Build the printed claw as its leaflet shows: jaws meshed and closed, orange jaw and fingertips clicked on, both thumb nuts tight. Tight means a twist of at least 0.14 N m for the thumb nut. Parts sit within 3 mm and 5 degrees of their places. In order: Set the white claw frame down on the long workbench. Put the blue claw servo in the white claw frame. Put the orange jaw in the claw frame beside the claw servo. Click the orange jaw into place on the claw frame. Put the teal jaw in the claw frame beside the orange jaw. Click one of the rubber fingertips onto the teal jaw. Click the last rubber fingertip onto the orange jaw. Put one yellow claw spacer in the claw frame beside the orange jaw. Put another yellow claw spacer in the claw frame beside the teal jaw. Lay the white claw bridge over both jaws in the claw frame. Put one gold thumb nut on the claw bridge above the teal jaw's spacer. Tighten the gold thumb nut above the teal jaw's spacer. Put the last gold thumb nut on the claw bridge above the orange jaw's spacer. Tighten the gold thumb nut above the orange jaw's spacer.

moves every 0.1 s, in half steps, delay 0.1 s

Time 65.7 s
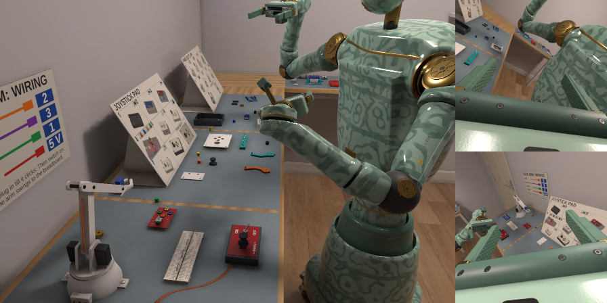C525 R531521573433517428427500568110e568578638 L543569489526507596590463478110e589596412

hold
L494502497498496502500
L483506493493490503500
R502498500 L472510487487482504500
L463514481483476505500
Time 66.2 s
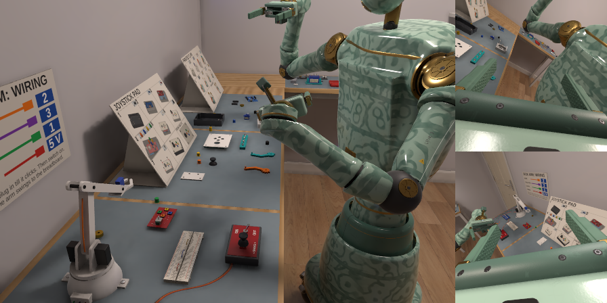C525 R531521573433517428427500568110e568578638 L540570488521511597592464484110e589595411

L459516478480472507500
L457518478479472504500
L457518478479472502500
L457516478480472500500
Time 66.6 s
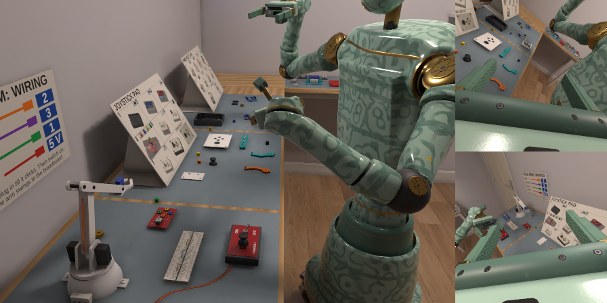C525 R531520573433517428427500568110e568578638 L531574484500526597594466509110e590592407

L460516476478472500500
L460516476478472498500
L465514479482474497500
L473512483486480497500
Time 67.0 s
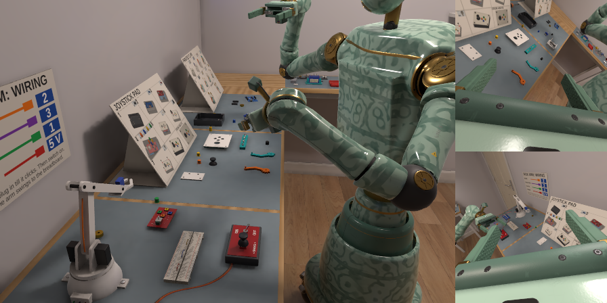C525 R531520573433517428427500568110e568578638 L521578479481541589589469533110e591587403

L482506489490488500500
hold
hold
hold
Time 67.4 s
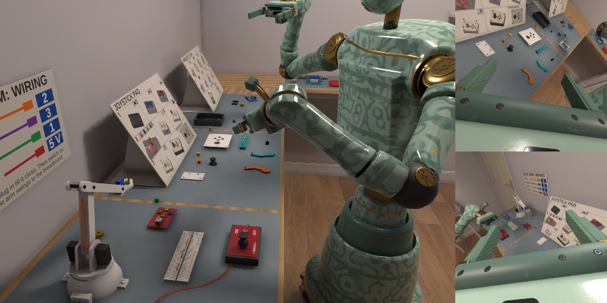C525 R531520573433517428427500568110e568578638 L518579477475546585586471541110e590585402

hold
B500500499
B501502490
B501506475
B502509459
B503511446
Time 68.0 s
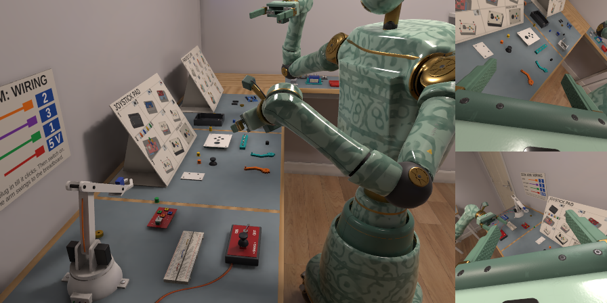C525 R533521575430517431430500571110e572578640 L516579480478546586588471538110e586585403

B504513438
B504514435
R500500498 B504515433
B504514439
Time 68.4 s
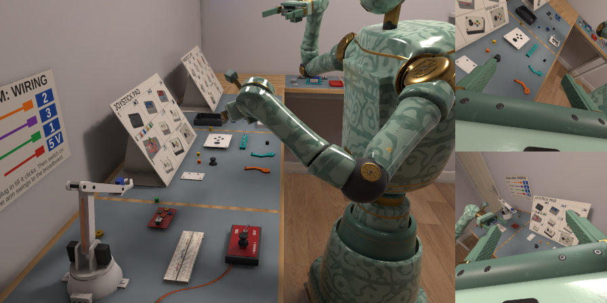C525 R544520588419517444444500583110e594578644 L511579497494546589593471521110e565585408

B503511449
L500500500 B502508462
B501504479
B500502489
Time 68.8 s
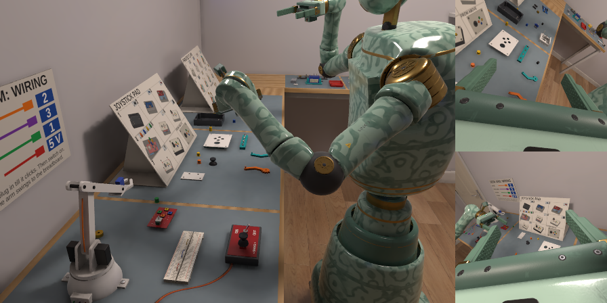C525 R556521596411517458457500590110e614578644 L508579512508546588595471507110e548585416

B499504485
B499507471
B499509456
B498512445
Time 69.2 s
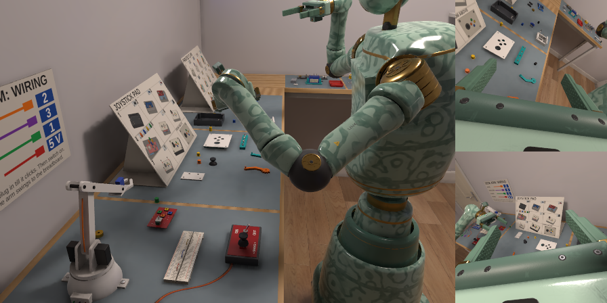C525 R561521599408517464463500593110e622578643 L509579518514546588596471501110e543586419

B498514437
B498515433
B498515435
B499513442
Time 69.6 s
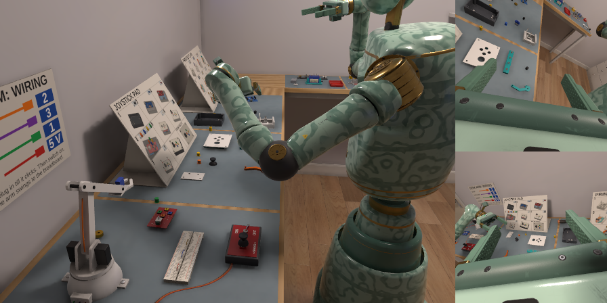C525 R576520604404517479478500598110e647578637 L512579533527546584594471485110e527586432

B499510452
B499507466
B499504482
hold
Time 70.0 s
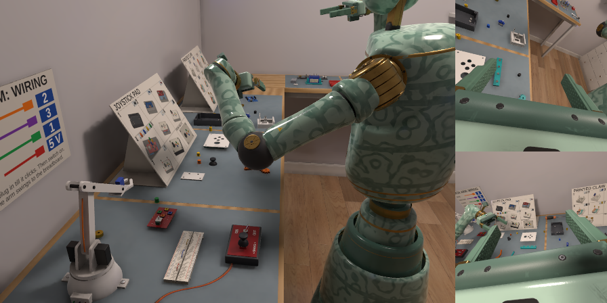C525 R594521608402517496496500600110e666578629 L517579548542546578590471469110e517586444

hold
hold
hold
hold
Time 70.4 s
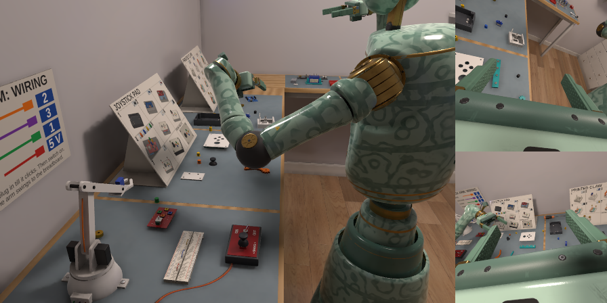C525 R595521608402517497497500600110e667578628 L518579549542546578590471468110e516586445

hold
R498500500
R494500499
R486500499498498498500
R478502500498496498500e491492504
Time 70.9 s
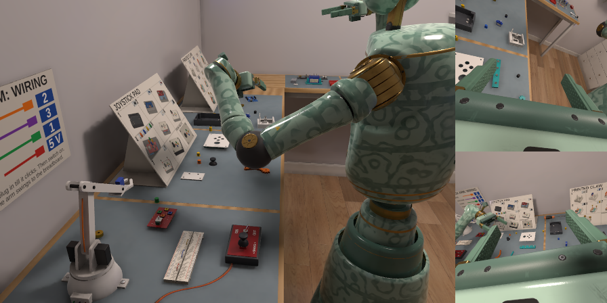C525 R593521608402517496496500600110e667578628 L518579549542546578590471468110e516586445

R471504501499496496500e484494507
R463506501497496495500
R457510500497496495500
R453514500497496493500e486488508
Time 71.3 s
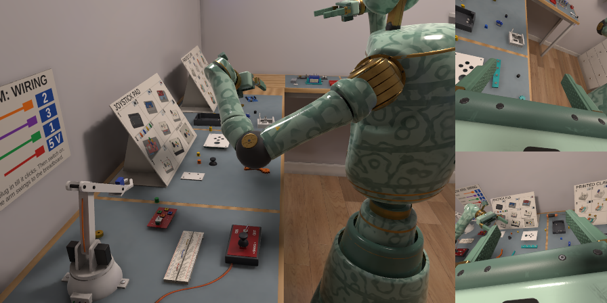C525 R586522608402521493493502600110e665576630 L518579549542546578590471468110e516585445

R447518500496496491500e482486509
R441524499496498491500e484484509
R437532499498498489500
R437540501498498489500
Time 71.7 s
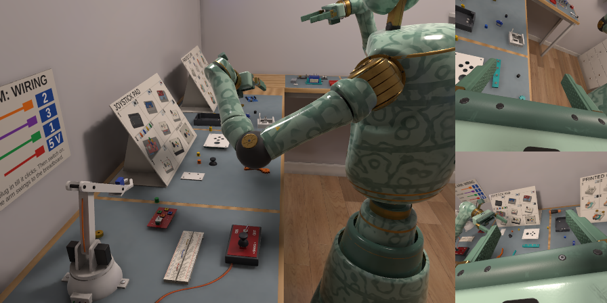C525 R573527608404528489490506599110e662572632 L518579549542546578590471468110e516586445

R436546503498498487500e486484508
R436554503499500486500e488480508
R440564505499502486500e491480504
R444570506501502486500e493482505
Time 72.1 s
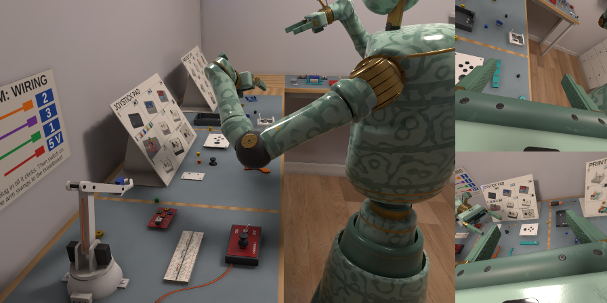C525 R559538608408537488490508599110e658568634 L518579549542546578590471468110e516586445

R450578509501504484500e493482505
R457584514501504484500e495482505
R465588516503504484500e499482504
R472590519505506485500e499482504
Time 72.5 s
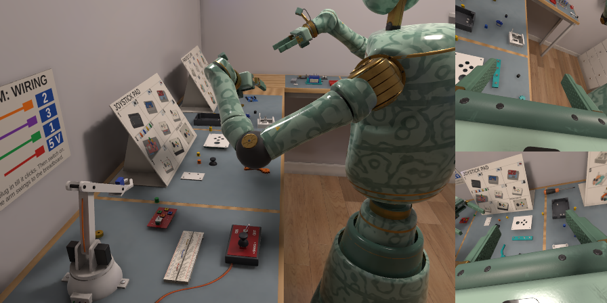C525 R548555611413548490493508599110e656564635 L518579549542546578590470468110e516586445

R482590521505506485500e502482502
R489590524505506485500e502484502
R495586526505506485500e504486503
R504582525504504487500e504488501
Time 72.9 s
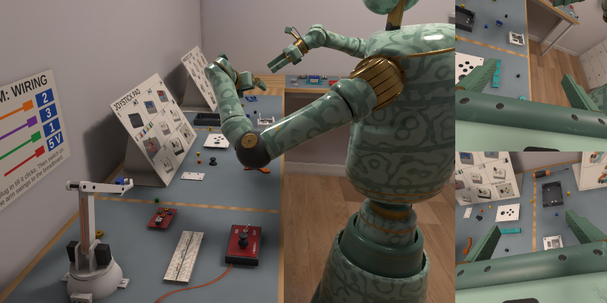C525 R543575616419559496498505600110e656561635 L518579549542546578590471468110e516586445

R508576522504504487500e504490501
R512568523504504489500e504488501
R513558521504504491500e504490501
R513552519504504491500e502494500
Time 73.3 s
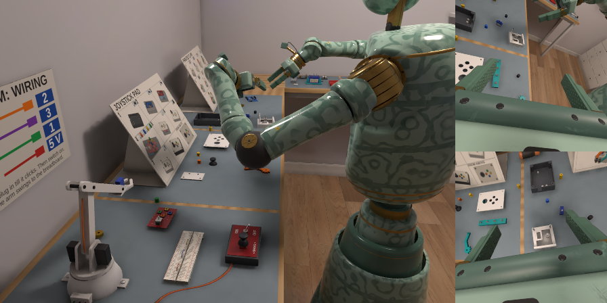C525 R545591621425566500501502600110e657558636 L518579549542546578590471468110e516586445

R514542515503502492500e502498498
R512530510503502494500e506500499
R511522508501502496500e502496500
R505512505
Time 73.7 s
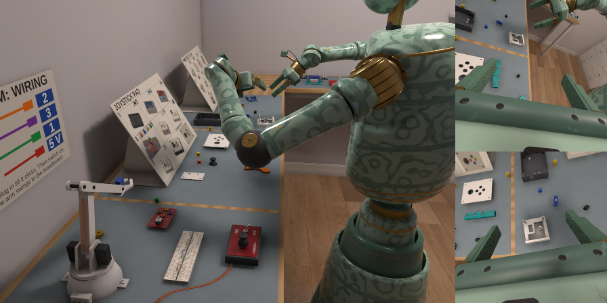C525 R547600624428570502504500600110e658558635 L518579549542546578590471468110e517585445

hold
R500498500500500498500
hold
hold
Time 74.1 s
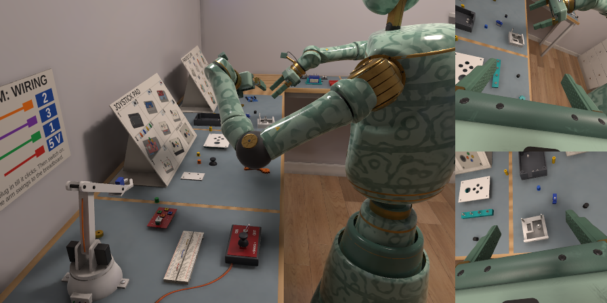C525 R547601625429570503504500600110e658557636 L518579549542546578590471468110e516586445

R502516498500500500480
R503536496
R503554496
R502562498
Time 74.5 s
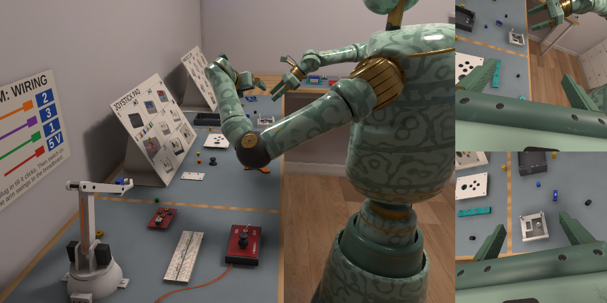C525 R547606625429571503504500600090e658558636 L518579549542546578590471468110e516586445

R502556498
R502542498502500502500
R502522498
hold
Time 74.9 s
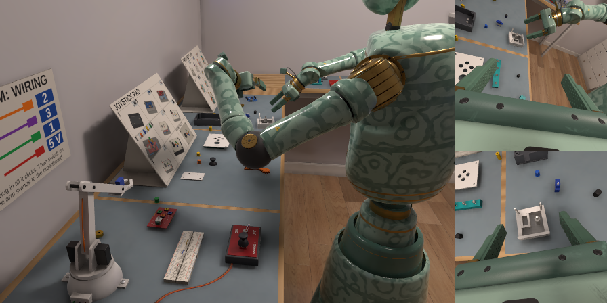C525 R547618624429570503504500600090e657563635 L518579549542546578590471468110e516586445

R500500498
hold
R496502499
R476516496
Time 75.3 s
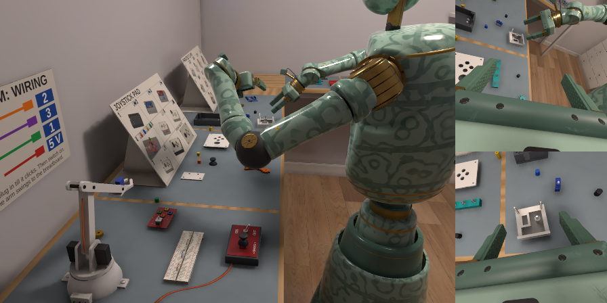C525 R547618624428570503504500600090e657563635 L518579549542546578590471468110e516586445

R459530492500500498500
R465540494
R482544497
R496540497
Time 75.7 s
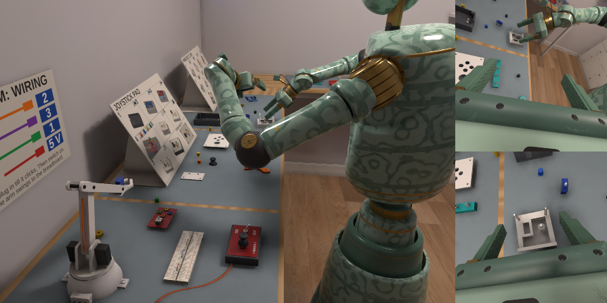C525 R540626623429571503504500600090e649568635 L518579549542546578590470468110e516586445

R500534498
R502528500
R502522500
R502514498e494500499
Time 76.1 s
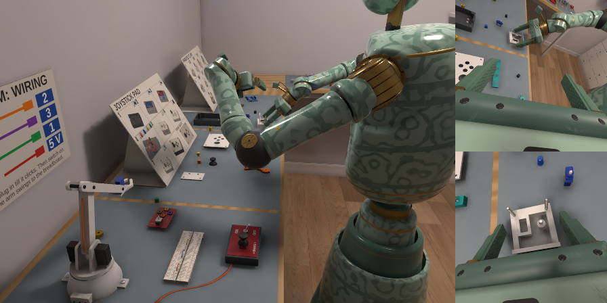C525 R540633623429570503504500600090e648572633 L518579549542546578590471468110e516586445

R500510498
hold
R502504500
hold
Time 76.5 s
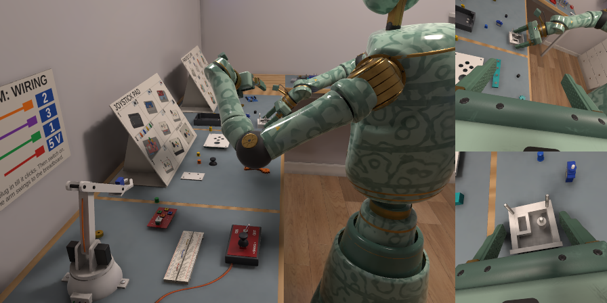C525 R540635623429570503504500600090e647573633 L518579549542546578590471468110e517585445

R500498500500500500460
R500498500500500500460
R500500500500500500460
R502500500500500500490
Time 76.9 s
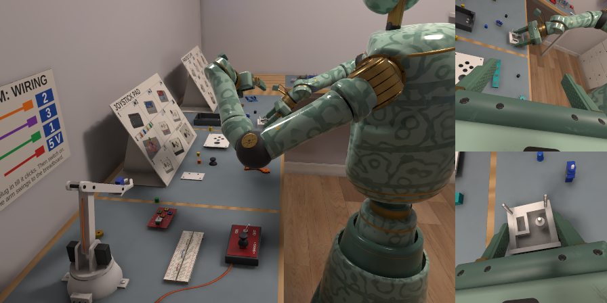C525 R540635623429570503504500600071e647573633 L518579549542546578590471468110e517585445

R502500500500500500490
R500500500500500500490
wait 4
R496474497500494500500
R491454492500486500500
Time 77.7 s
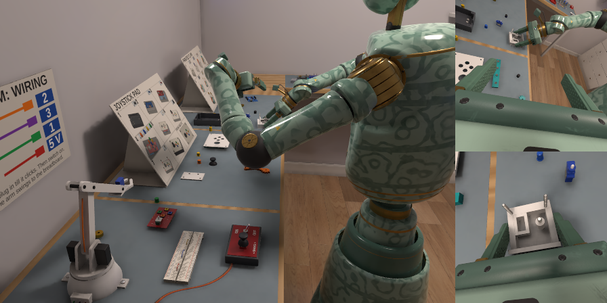C525 R540635623429570502504500600071e647573633 L518579549542546578590471468110e517585445

R480458488500474500500
R470474484500466500500
R465488481500464500500
R465498481500464500500
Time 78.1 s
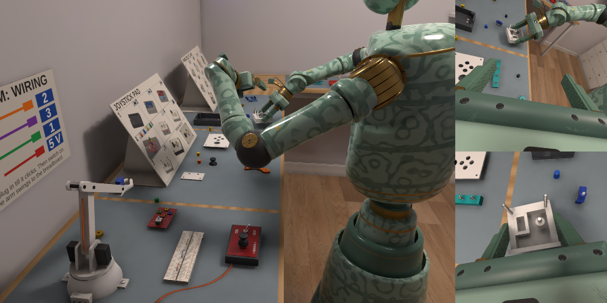C525 R535627620430571487482500598071e643567635 L518579549542546578590471468110e517585445

R465502481500464500500
R465504479502462500500
R465504479502462500500
R467508480500462500500
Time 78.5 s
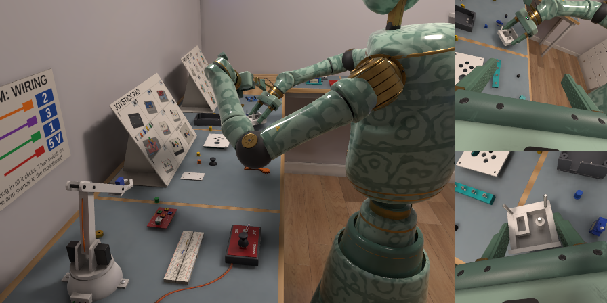C525 R527628615437571468455500589071e633568633 L518579549542546578590471468110e517585445

R471514480500464500500
R475518483502464500500
R480518486502470500500
R486516489502476500500
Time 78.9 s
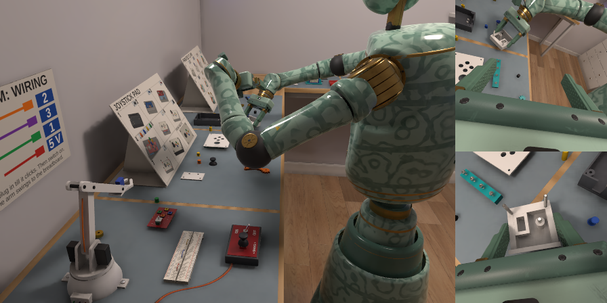C525 R520631611448570451432500573071e620573628 L518579549542546578590471468110e516585445

R493508495502486500500
hold
R502498500500500500500
hold
hold
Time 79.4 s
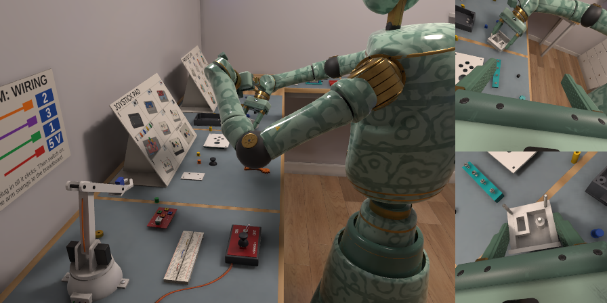C525 R519633610452571447426500567071e613574625 L518579549542546578590471468110e517585445

R502502498
R502506498
R500508500
R500506500
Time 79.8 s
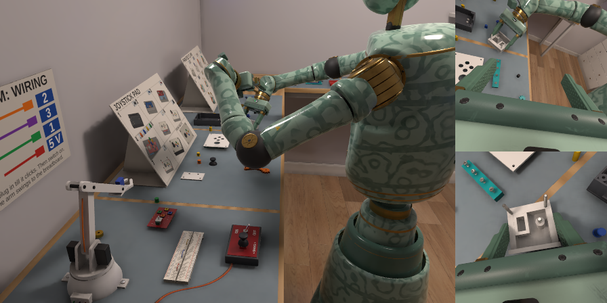C525 R519634610452571447426500567071e614574625 L518579549542546578590471468110e517585445

R500504498
R502508498
R502498500
hold
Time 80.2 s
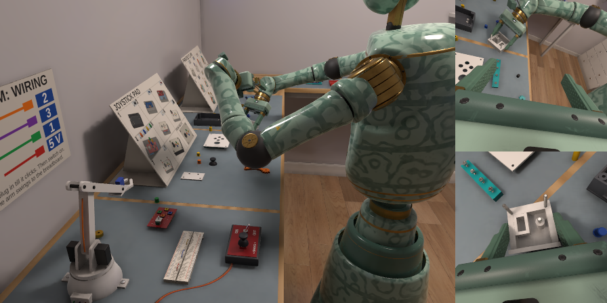C525 R519634610452570447426500567071e613575624 L518579549542546578590471468110e517585445

hold
hold
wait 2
R500500498500500500512
hold
